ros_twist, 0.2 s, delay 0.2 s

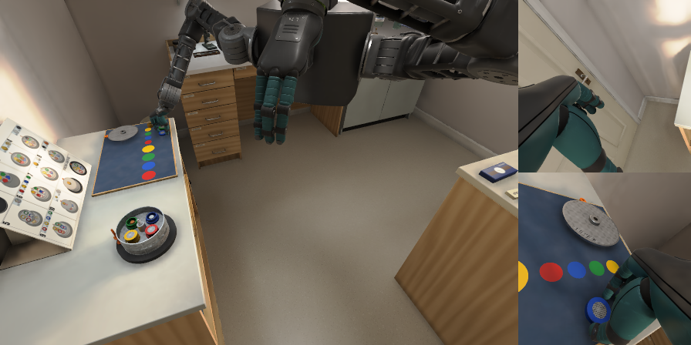R 107 -651 885, 0 0 -100, -5 -100 0, 22, tips 15 22 124, 15 74 126, 6 43 74, -10 40 66. L 520 80 1330, 0 0 -100, -100 0 0, 96, tips 15 12 123, 21 -106 124, 4 -106 125, -13 -107 122. Base. Camera 868 211 1537, -67 -32 -67, -40 91 -4

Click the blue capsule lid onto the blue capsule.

right_twist: {linear: {x: 0.000, y: 0.000, z: 0.000}, angular: {x: 0.00, y: 0.00, z: 0.00}}
right_gripper: {position: 0.003}
right_thumb: {thumb_x: 0.000, thumb_y: 0.005, thumb_z: 0.000}
right_index: {index_x: 0.000, index_y: 0.000, index_z: 0.000}
right_middle: {middle_x: 0.000, middle_y: 0.000, middle_z: 0.000}
right_ring: {ring_x: 0.000, ring_y: 0.000, ring_z: 0.000}
left_twist: {linear: {x: 0.000, y: 0.000, z: 0.000}, angular: {x: 0.00, y: 0.00, z: 0.00}}
left_gripper: {position: 0.096}
left_thumb: {thumb_x: 0.000, thumb_y: 0.000, thumb_z: 0.000}
left_index: {index_x: 0.000, index_y: 0.000, index_z: 0.000}
left_middle: {middle_x: 0.000, middle_y: 0.000, middle_z: 0.000}
left_ring: {ring_x: 0.000, ring_y: 0.000, ring_z: 0.000}
cmd_vel: {linear: {x: 0.000, y: 0.000}, angular: {z: 0.00}}
